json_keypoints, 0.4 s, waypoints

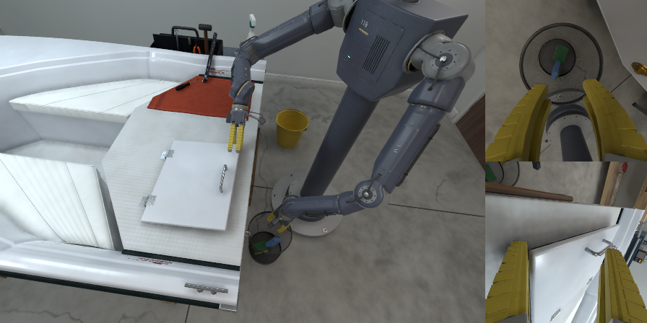R 617 4 899, 37 60 -71, 38 60 71, 108. L 448 186 428, 10 -14 -98, 32 -93 17, 54. Camera 893 575 1630, -30 -55 -78, -90 42 5
{"right": {"points": [572.7, -67.9, 983.9, 593.0, -33.9, 853.7, 641.5, 42.6, 944.2]}, "left": {"points": [436.3, 202.8, 546.6, 460.3, 151.0, 434.7, 436.3, 220.1, 422.2]}}

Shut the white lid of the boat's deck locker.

{"right": {"points": [561.2, -86.4, 998.8, 581.6, -53.8, 868.3, 630.0, 23.8, 958.3]}, "left": {"points": [436.1, 202.7, 546.3, 460.1, 151.3, 434.4, 436.3, 219.8, 422.0]}}
